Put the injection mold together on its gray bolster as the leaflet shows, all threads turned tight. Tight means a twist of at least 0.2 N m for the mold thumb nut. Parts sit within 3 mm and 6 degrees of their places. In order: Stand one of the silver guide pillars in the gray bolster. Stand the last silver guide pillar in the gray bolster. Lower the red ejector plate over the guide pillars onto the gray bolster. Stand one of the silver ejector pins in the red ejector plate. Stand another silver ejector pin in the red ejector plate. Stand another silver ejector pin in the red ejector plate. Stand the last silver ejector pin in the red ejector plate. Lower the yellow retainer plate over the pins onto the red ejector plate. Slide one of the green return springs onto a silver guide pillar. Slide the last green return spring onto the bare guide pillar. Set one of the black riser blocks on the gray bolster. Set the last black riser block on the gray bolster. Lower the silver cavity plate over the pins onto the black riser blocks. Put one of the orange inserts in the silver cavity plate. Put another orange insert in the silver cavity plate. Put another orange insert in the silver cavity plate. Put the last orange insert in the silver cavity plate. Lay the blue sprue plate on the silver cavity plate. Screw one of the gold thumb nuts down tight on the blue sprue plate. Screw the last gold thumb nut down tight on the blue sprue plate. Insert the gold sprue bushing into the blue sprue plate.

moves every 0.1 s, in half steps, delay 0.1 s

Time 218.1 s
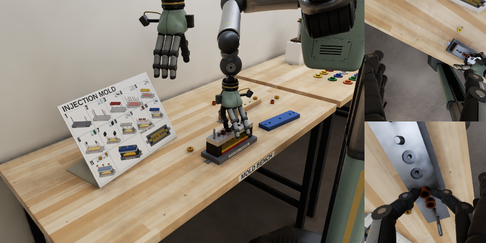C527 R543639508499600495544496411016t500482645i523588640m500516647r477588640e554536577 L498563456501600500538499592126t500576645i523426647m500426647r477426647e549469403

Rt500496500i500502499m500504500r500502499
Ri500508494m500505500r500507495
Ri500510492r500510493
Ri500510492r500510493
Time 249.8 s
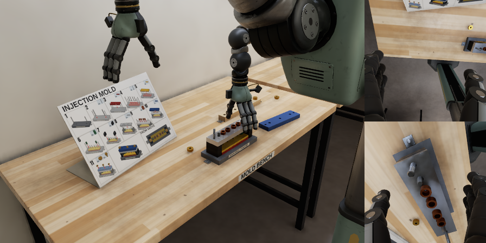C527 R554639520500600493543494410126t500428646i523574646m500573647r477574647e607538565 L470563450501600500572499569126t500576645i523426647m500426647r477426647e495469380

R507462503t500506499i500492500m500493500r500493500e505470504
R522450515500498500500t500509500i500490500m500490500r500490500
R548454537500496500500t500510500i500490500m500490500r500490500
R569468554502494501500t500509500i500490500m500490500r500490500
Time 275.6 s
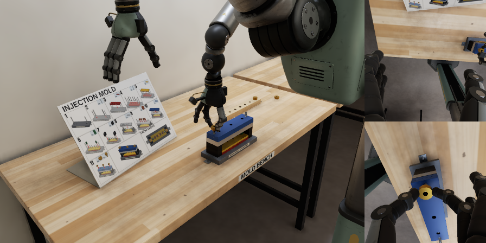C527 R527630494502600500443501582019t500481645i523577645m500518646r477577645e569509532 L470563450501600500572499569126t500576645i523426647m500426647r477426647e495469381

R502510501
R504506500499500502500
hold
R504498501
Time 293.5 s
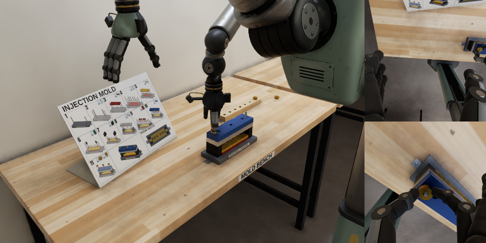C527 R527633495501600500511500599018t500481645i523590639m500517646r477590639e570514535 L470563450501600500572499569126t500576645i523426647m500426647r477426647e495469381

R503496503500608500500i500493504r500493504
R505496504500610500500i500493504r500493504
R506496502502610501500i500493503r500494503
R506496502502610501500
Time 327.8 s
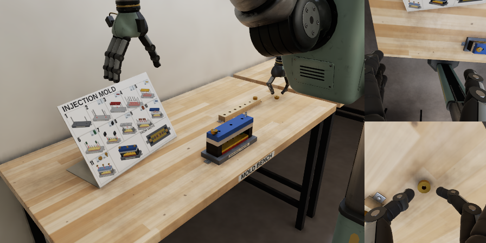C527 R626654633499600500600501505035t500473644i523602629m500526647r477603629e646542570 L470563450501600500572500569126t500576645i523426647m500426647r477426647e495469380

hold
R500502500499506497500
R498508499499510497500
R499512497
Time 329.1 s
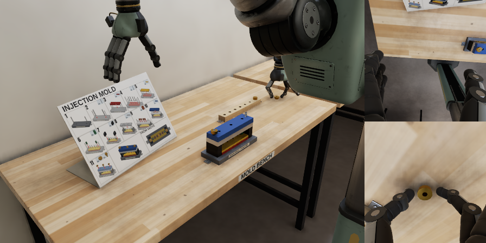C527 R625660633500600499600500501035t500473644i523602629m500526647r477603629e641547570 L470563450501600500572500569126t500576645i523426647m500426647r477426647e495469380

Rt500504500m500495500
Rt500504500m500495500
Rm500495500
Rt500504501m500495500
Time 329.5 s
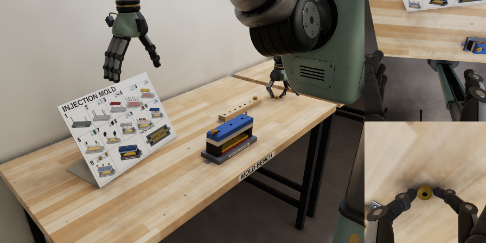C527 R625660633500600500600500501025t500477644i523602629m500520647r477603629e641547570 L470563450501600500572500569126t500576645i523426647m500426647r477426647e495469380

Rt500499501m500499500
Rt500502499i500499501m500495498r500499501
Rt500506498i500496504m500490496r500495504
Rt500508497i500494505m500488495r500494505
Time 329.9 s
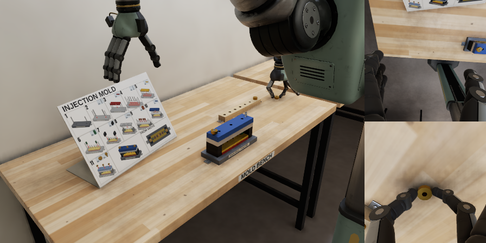C527 R625660633500600500600500501022t500478645i523602629m500518647r477603629e641547570 L470563450501600500572500569126t500576645i523426647m500426647r477426647e495469380

Ri500494505r500494505
Rt500508497i500494505r500494505
Ri500494505m500489497r500494505
Ri500493505r500493505
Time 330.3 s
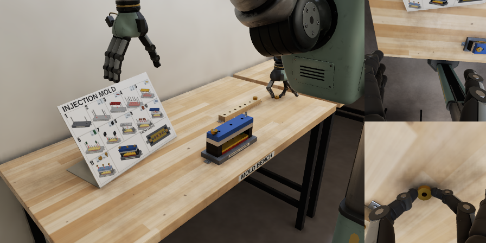C527 R625660633500600500600500501020t500479644i523596635m500516646r477596635e641547570 L470563450501600500572500569126t500576645i523426647m500426647r477426647e495469380

hold
hold
R501496496t500507498i500496502m500488496r500496502
Ri500495503r500496502
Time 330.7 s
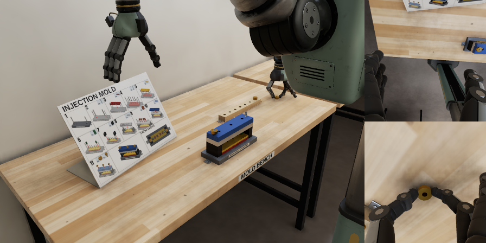C527 R625660633500600500600500501019t500480644i523589640m500517647r477589640e641547570 L470563450501600500572500569126t500576645i523426647m500426647r477426647e495469380

R501496496500502500500i500495503r500496502
Ri500495502r500495503
hold
hold
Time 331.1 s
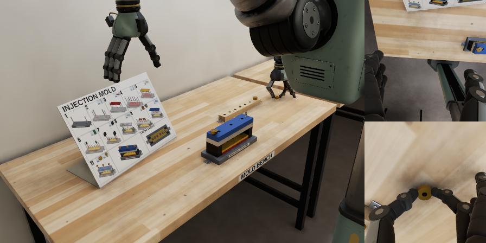C527 R626660633500600499600500500019t500479644i523583643m500517647r477584642e641547570 L470563450501600500572500569126t500576645i523426647m500426647r477426647e495469380

R499470491500496500500i500496502
R494440483500492500500
R483426463502482501500
R470426440500470500500
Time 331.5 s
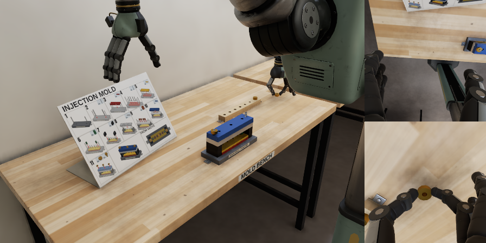C527 R625654632500600499600500503019t500479644i523579645m500517647r477581644e646541570 L470563450501600500572500569126t500576645i523426647m500426647r477426647e495469380

R463436427500464500500
R460452423500462500500
R459464425498462499500
R459470425498462499500
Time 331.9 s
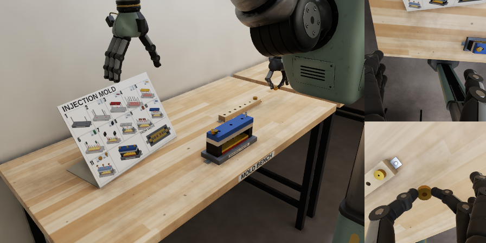C527 R617641618500600500596500528019t500479644i523578645m500517647r477581644e659530569 L470563450501600500572500569126t500576645i523426647m500426647r477426647e495469380

R459474425500462500500
R460474423500462500500
R462472424497462501500
R462472424498462499500
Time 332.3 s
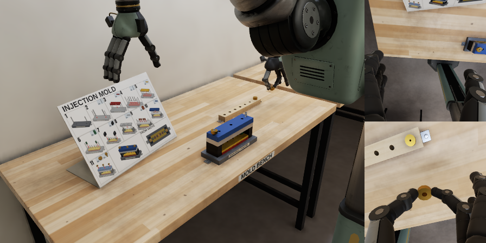C527 R607635602501600501584499554019t500479644i523578645m500517647r477581644e662526568 L470563450501600500572500569126t500576645i523426647m500426647r477426647e495469381

R459474425500462500500e486482503
R460474423500462500500e477480504
R460474423498462499500
R461474426498462499500
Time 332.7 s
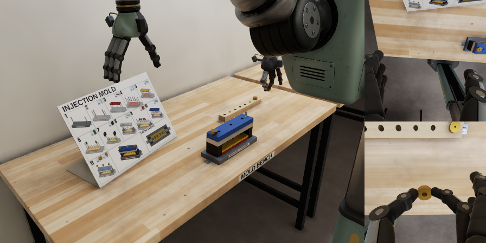C527 R598629586501600500565499576019t500479644i523578645m500517647r477581644e660522569 L470563450501600500572500569126t500576645i523426647m500426647r477426647e495469381

R461474426499462502500
R462474424499462502500
R461474426498462499500
R461474426498462499500e445480504
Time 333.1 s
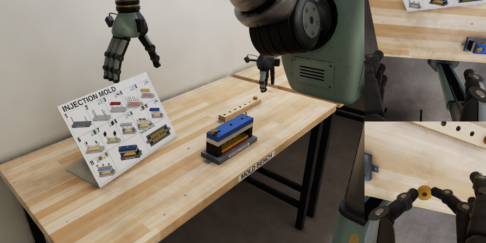C527 R589624570500600500540500592019t500479644i523578645m500517647r477581644e654519570 L470563450501600500572500569126t500576645i523426647m500426647r477426647e495469381

R461476426500464500500e445478502
R462474424500462500500e442480500
R462476424498462499500e438484499
R461478426497462501500e435484495
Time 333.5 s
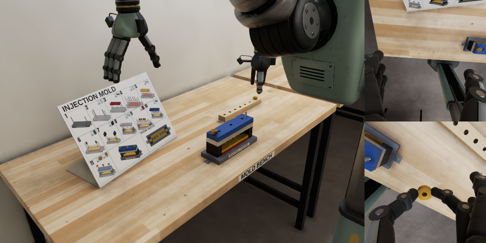C527 R579619553501600500512500599019t500479644i523578645m500517647r477581644e643515570 L470563450501600500572499569126t500576645i523426647m500426647r477426647e495469381

R461484426499462502500e432484492
R463490427500462500500
R462510429500464500500
R466532435500468500500
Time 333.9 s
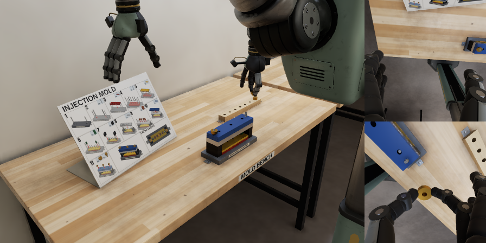C527 R570615537501600500482500598019t500479644i523578645m500517647r477581644e627511569 L470563450501600500572499569126t500576645i523426647m500426647r477426647e495469381

R480546458498480499500
R493548484497492501500
R503530499499498502500
hold
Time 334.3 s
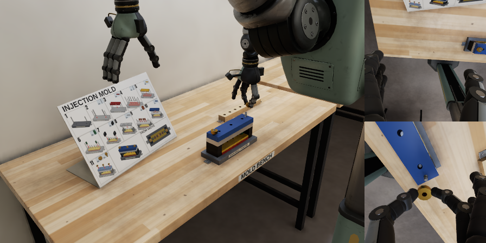C527 R564624528501600499467501594019t500479644i523578645m500517647r477581644e615517567 L470563450501600500572499569126t500576645i523426647m500426647r477426647e495469381

R504500500
hold
hold
hold
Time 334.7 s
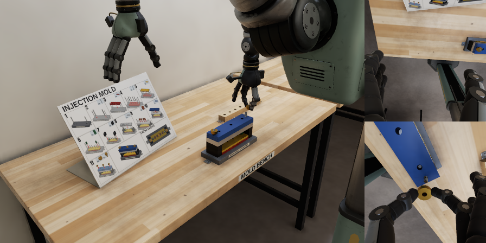C527 R565626528501600500467501594019t500479644i523578645m500517647r477581644e615518567 L470563450501600500572499569126t500576645i523426647m500426647r477426647e495469380

hold
R501500503
hold
hold
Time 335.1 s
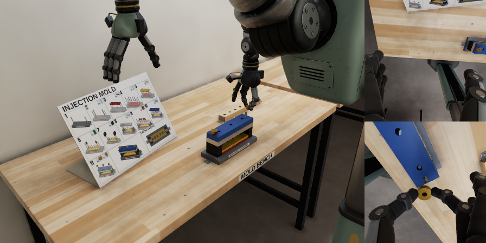C527 R564626528501600500467501594019t500479644i523578645m500517647r477581644e615518567 L470563450501600500572499569126t500576645i523426647m500426647r477426647e495469380

hold
R499502497502500501500
R493504497504500500500
R491506496505500498500
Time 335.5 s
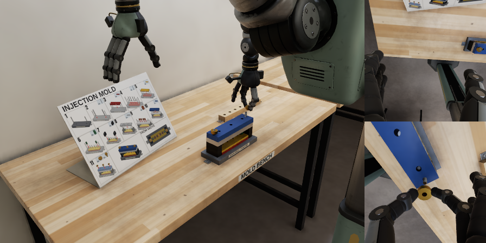C527 R564626528501600500467500594019t500479644i523578645m500517647r477581644e614518567 L470563450501600500572499569126t500576645i523426647m500426647r477426647e495469380

R491506496505500498500
hold
R501500498
hold
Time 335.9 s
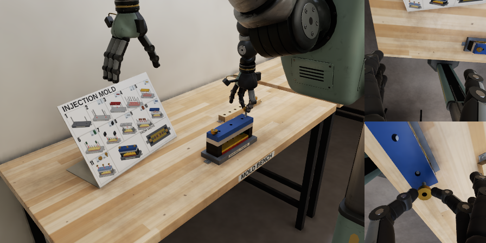C527 R562628528502600503467498594019t500479644i523578645m500517647r477581644e610519566 L470563450501600500572499569126t500576645i523426647m500426647r477426647e495469380

hold
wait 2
R502498501
hold
R502502501
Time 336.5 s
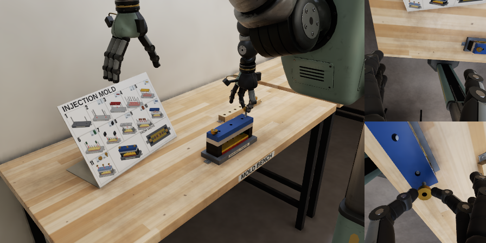C527 R562628528502600503467498594019t500479644i523578645m500517647r477581644e610519566 L470563450501600500572499569126t500576645i523426647m500426647r477426647e495469380

R502506501
R503508499
R503510499
R503512499499500502500
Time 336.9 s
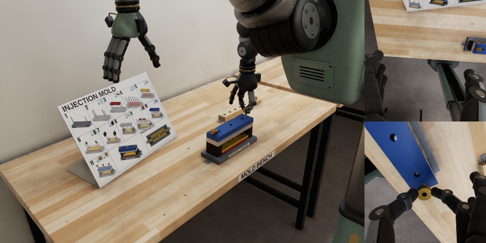C527 R562629528502600503467498594019t500479644i523578645m500516647r477581644e609520566 L470563450501600500572499569126t500576645i523426647m500426647r477426647e495469380

R503512499497500503500
R504510500497500503500
R504508500497500503500
R503504499
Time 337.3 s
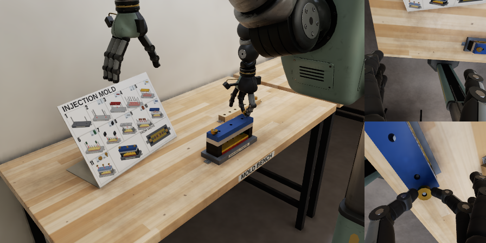C527 R562632528500600501467499594019t500479644i523578645m500516647r477581644e610522566 L470563450501600500572499569126t500576645i523426647m500426647r477426647e495469380

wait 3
R504500500
hold
hold
R504498500500544500500t500509497i500501499m500486494r500501499e500502500
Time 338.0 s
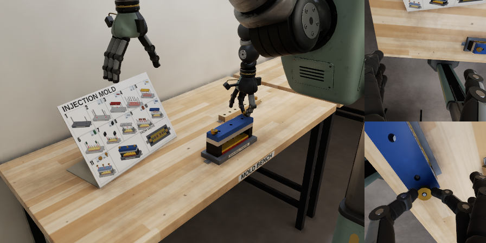C527 R562632528500600501467499594019t500479644i523578645m500516647r477581644e611523567 L470563450501600500572499569126t500576645i523426647m500426647r477426647e495469380

R504498500500590500500t500514495m500479490
R504500501499604502500t500515494m500477489
R504500501499604502500t500515494r500498501
R504498501500606500500r500497501
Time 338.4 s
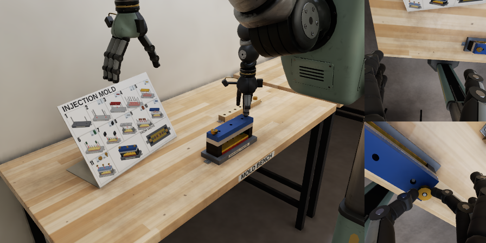C527 R562633528500600501519499598018t500480644i523578645m500516646r477582643e613525567 L470563450501600500572499569126t500576645i523426647m500426647r477426647e495469380

R504498501500606500500i500499501e504512501 Le498500506
R504498501500604500500r500498501
R504498500500604500500
R504498500500604500500
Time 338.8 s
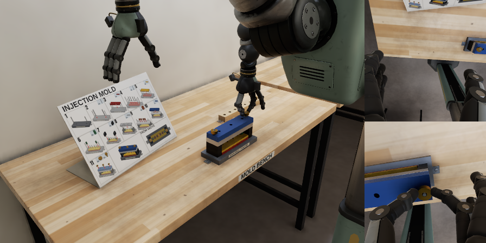C527 R563633529501600500584499555018t500480644i523578645m500516646r477579645e614528568 L470563450501600500572499569126t500576645i523426647m500426647r477426647e495469380

R504498500499606502500
R504498500502604501500e500496500 Le498500506
R503498499500604500500e492484499
R503498499500606500500
